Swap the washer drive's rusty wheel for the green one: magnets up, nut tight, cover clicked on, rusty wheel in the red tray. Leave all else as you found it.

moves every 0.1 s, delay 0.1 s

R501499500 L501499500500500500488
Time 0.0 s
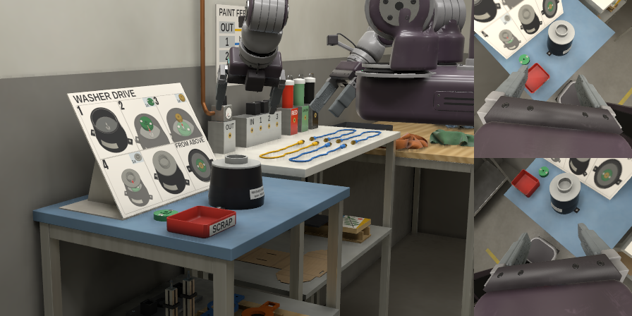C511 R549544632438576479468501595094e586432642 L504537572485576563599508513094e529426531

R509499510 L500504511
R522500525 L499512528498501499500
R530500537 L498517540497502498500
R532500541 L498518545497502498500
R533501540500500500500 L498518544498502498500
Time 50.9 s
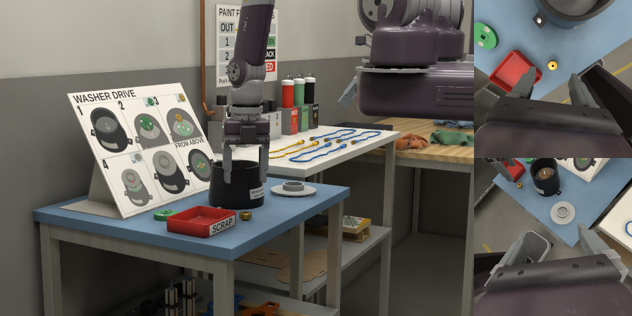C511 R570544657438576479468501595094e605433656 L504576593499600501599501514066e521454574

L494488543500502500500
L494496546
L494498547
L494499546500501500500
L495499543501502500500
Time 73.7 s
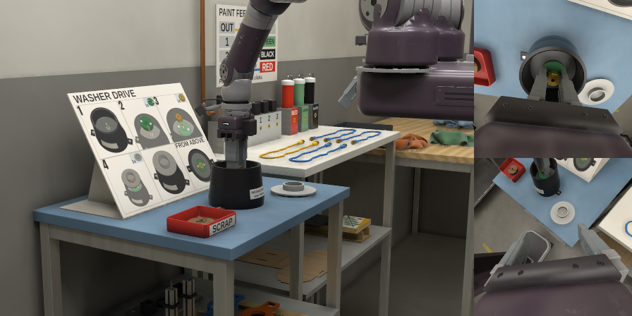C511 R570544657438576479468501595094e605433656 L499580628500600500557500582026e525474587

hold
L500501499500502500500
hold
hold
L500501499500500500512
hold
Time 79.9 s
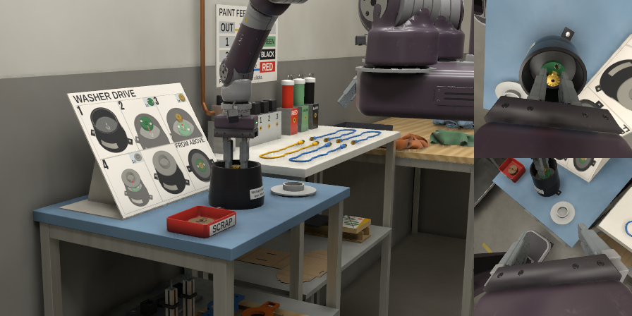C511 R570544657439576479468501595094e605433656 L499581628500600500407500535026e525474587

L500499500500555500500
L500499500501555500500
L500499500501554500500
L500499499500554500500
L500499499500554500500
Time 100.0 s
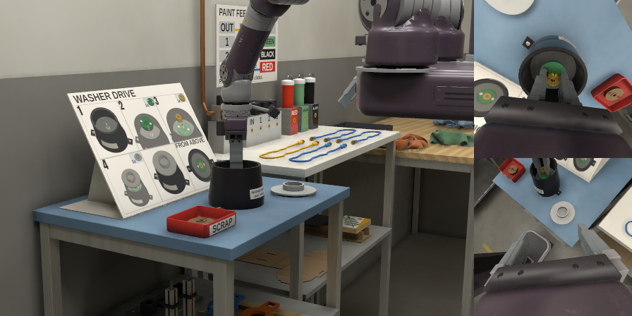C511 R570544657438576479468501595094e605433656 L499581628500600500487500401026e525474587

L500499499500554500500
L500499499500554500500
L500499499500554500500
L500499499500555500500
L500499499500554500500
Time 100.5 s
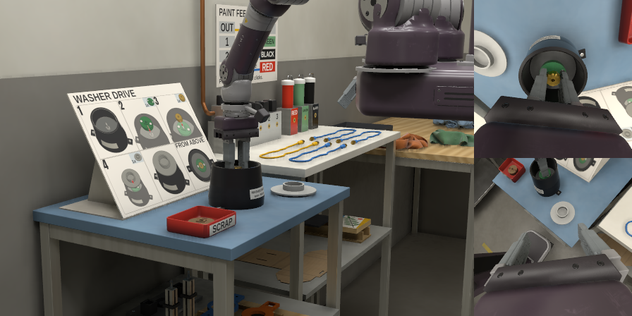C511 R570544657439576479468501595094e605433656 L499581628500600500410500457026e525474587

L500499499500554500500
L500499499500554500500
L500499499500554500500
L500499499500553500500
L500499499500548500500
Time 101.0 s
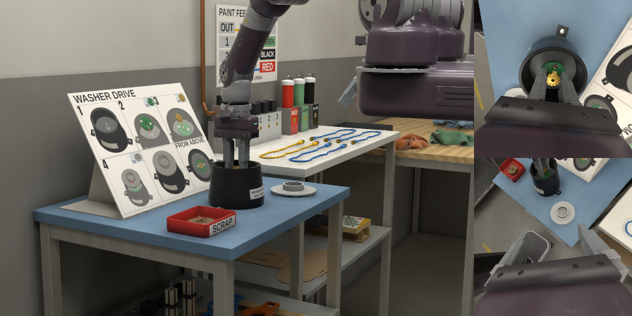C511 R570544657438576479468501595094e605433656 L499581628500600500415500553026e525475587

L500499499500542500500
L500499499501539500500
L500499499501539500500
L500499499500539501500
L500499499500536501500
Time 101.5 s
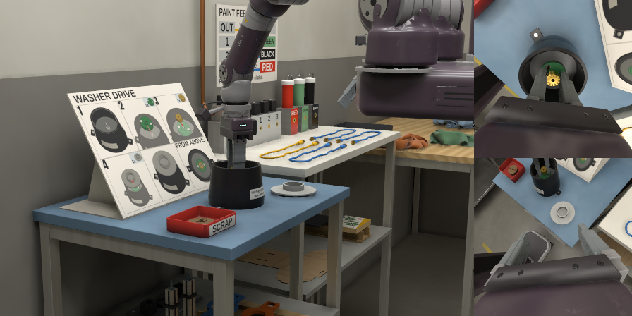C511 R570544657439576479468501595094e605433656 L499581628500600500474500597027e525475587

L501499499500523500500
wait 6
L501499499
hold
hold
L501499499500515500500
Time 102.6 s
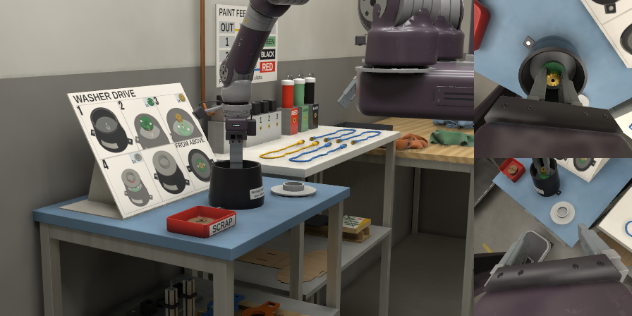C511 R570544657439576479468501595094e605433656 L499581628500600500500500600027e525474587

L501499499500526500500
L501499499500520500500
L500499499501508500500
hold
hold
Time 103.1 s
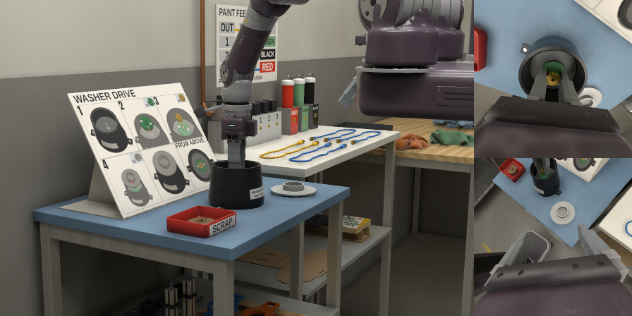C511 R570544657438576479468501595094e605433656 L499581628500600500525500597027e525474587

hold
hold
L500499500500500500522
hold
hold
hold
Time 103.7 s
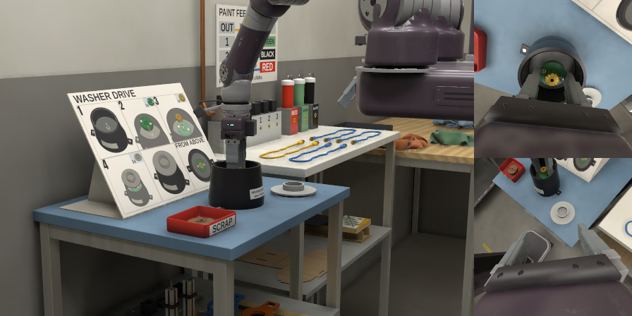C511 R570544657439576479468501595094e605433656 L499581629500600500525500597049e525475587

L501489499502503502500
L501469500506508505500
L508462506508511507532
L521473514507512508500
L532487522506513509500
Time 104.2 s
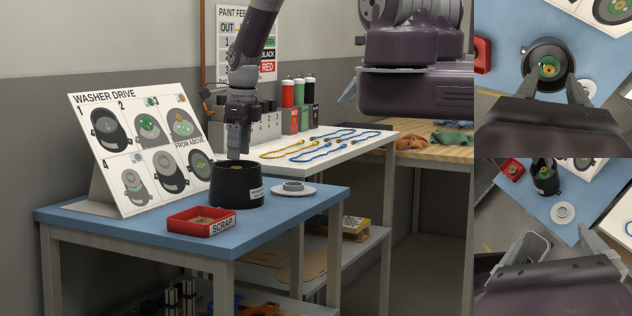C511 R570544657439576479468501595094e605433656 L501570631493599509537495593070e528464585

L537495527507513510500
L540498529507512510500
L541498529507512509500
L541499527507512509500
L539501526507512509500
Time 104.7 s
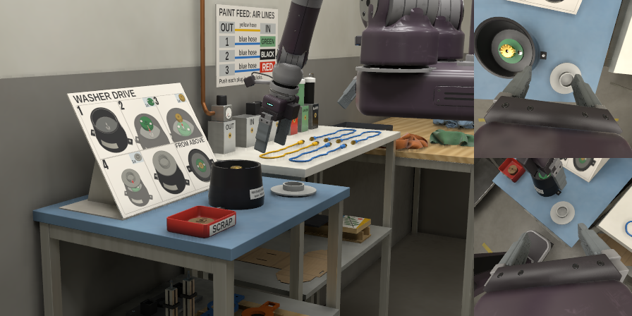C511 R570544657439576479468501595094e605433656 L521568646479595523558493581081e544460589

L532509522507512510500
L521521516507512511500
L511530509506511510500
L503537504505510510500
L499530501504507508500
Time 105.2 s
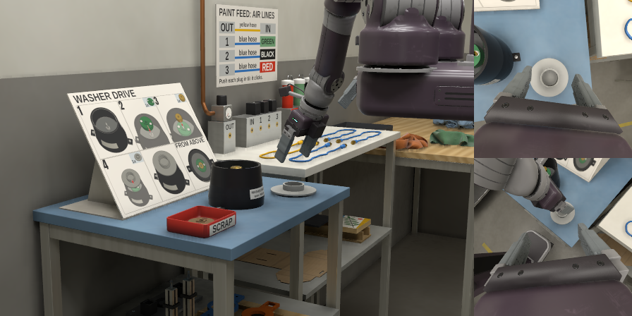C511 R570544657438576479468501595094e605433656 L533578656469587538575498566081e557473589

L499514499503504504500
hold
L499500498
hold
L499507499500500500487
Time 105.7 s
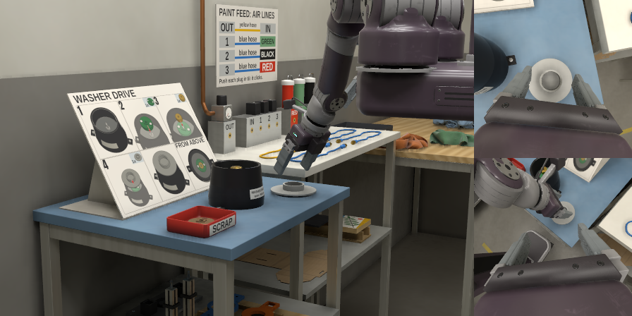C511 R570544657438576479468501595094e605433656 L533585656466584543579500562081e558484586

L499519500
L499524499
L500520499
L500512499
L501505499
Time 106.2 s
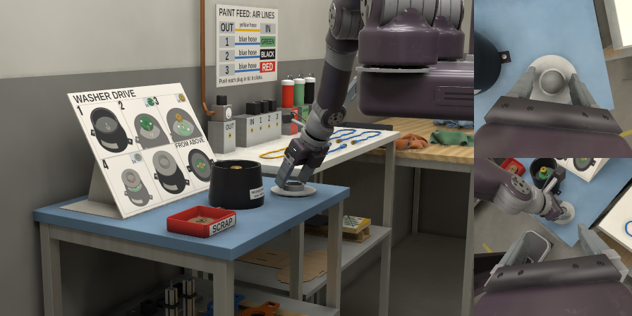C511 R570544657439576479468501595094e605433656 L533594656466584542579500562068e558492587

hold
hold
L500499499500500500460
L500499499500500500460
L500499499500500500460
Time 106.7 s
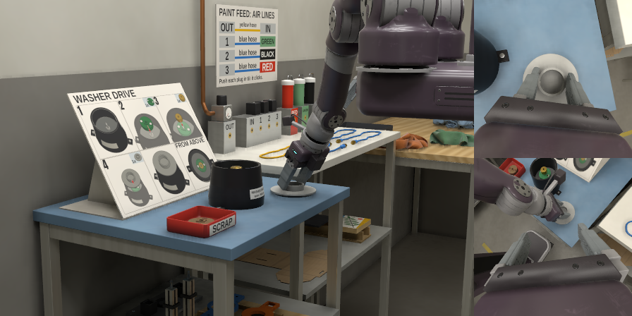C511 R570544657438576479468501595094e605433656 L533595656466584542579500562052e558493587

L500499499501500500490
L500499498501500500490
L500499498500500500490
hold
hold
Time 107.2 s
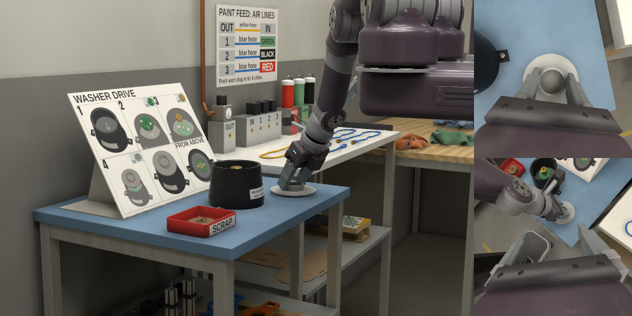C511 R570544657438576479468501595094e605433656 L533595656466584543579500562052e558493587

hold
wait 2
L500478499500497500500
L500457499500495500500
L499447497500494500500
L496449495499493500500
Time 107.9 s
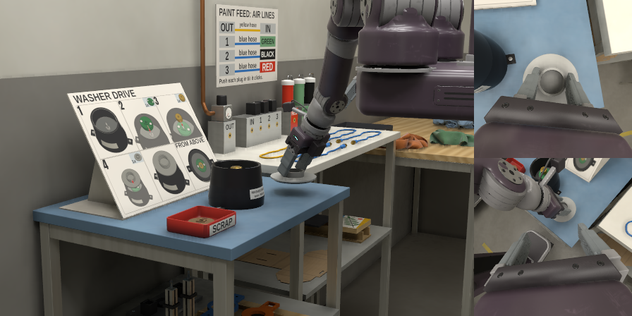C511 R570544657438576479468501595094e605433656 L533584656465584541576500565052e558485587

L486453489499492500500
L475461482499491500500
L466476475499492500500
L459489470500492500500
L456496469500493500500
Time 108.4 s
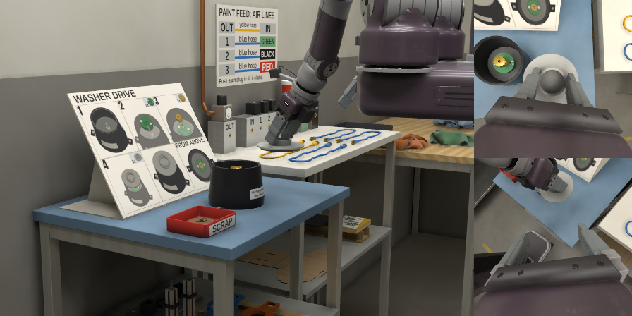C511 R570544657438576479468501595094e605433656 L522565648460584536566500575052e555465582

L456498468500493501500
L457499468500493501500
L460501470500493501500
L470508477500494501500
L482515486500495501500
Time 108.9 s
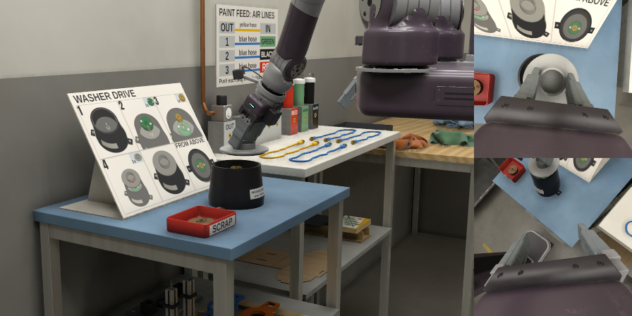C511 R570544657438576479468501595094e605433656 L500565632456584531557500582052e544464574

L493512493
L499504498500499500500
hold
L501499498
hold
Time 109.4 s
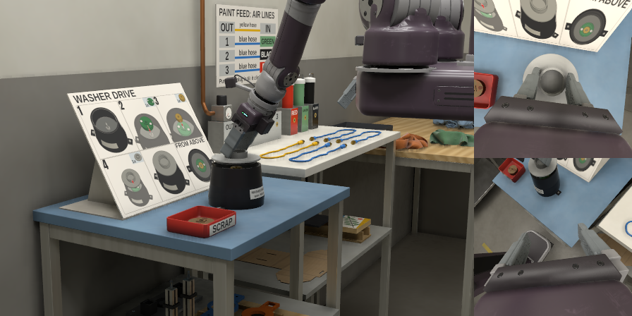C511 R570544657438576479468501595094e605433656 L497570630454584529554500584052e542468573

L501502498
L501506499
L501507499
L501506499
L501506498
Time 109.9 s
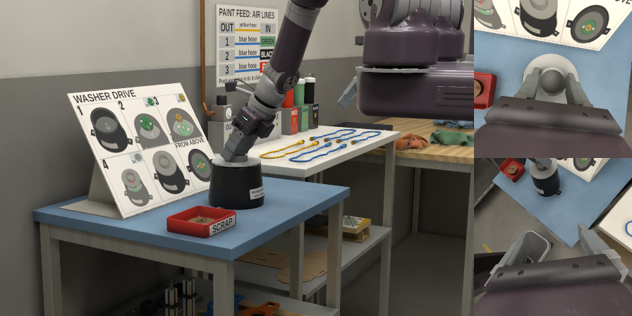C511 R570544657439576479468501595094e605433656 L497572630454584529554500584052e542470573

L501507499
L501510498
L501512498
hold
hold
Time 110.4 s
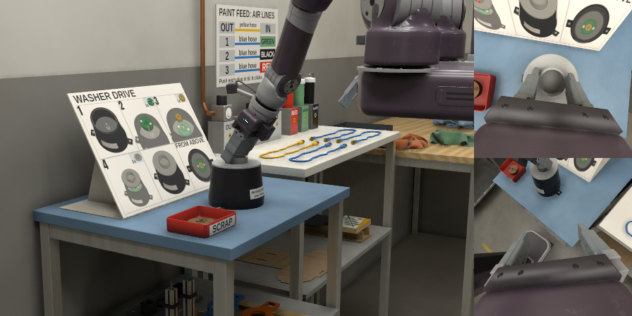C511 R571544657438576479468500595094e605433656 L497573630453583530554500584052e542472573

L501505498
L501499498
L501498499
hold
hold
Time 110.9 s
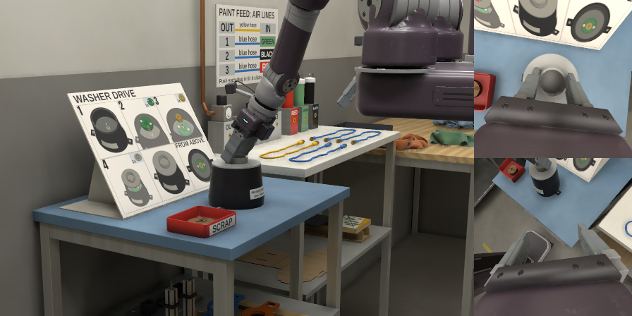C511 R570544657439576479468501595094e605433656 L497573630455584530554500584052e542470573

hold
L501498499500499500524
hold
hold
hold
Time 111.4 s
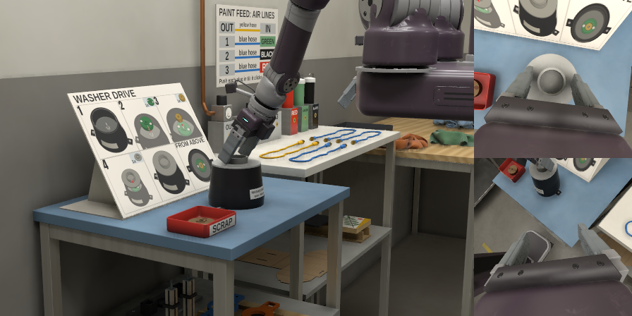C511 R570544657438576479468501595094e605433656 L497573630454584529554500584076e542470573

L501496498500500500518
L504482495
L510468492
L520467486
L529472480
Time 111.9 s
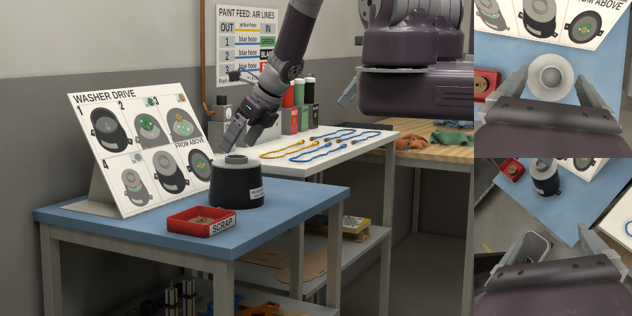C511 R570544657439576478468501595094e605433656 L500564628454584530554500584094e544464571

L533476477
L533477478
L532477478
L530479479
L519488485e509485490
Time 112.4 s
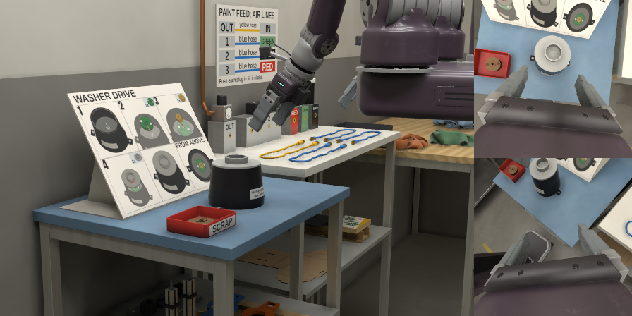C511 R570544657438576478468501595094e605433656 L517551617454584530554500584094e555450559

Le503493499
hold
L499500499
hold
hold
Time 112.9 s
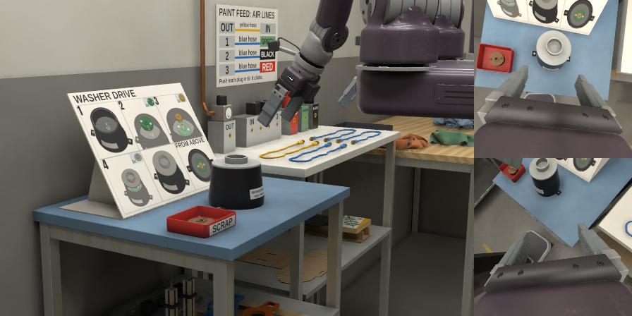C511 R570544657438576479468501595094e605433657 L520549615454584529554500584094e557446556

hold
hold
hold
hold
hold
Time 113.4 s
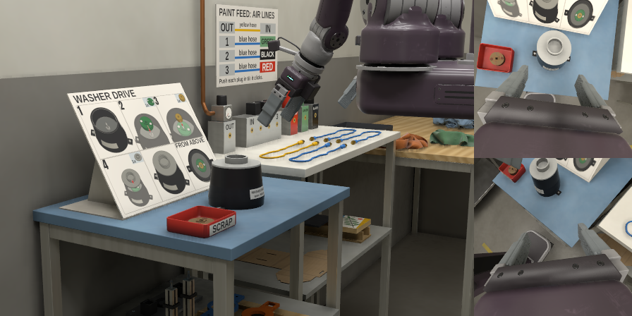C511 R570544657438576479468501595094e605433657 L520549615454584529554500584094e557446556

hold
hold
hold
hold
hold
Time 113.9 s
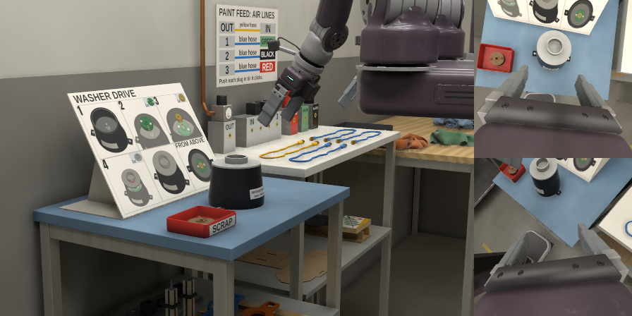C511 R570544657438576479468501595094e605433657 L520549615454584529554500584094e557446556

done
